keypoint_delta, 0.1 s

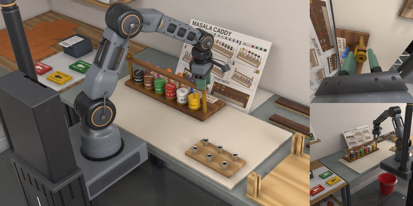R 103 925 1520, 1 100 1, -44 1 -90, 34. Base. Camera 1096, -5 55 83, 100 9 0

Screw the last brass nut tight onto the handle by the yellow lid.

R500500501475500504524499492 B500500500
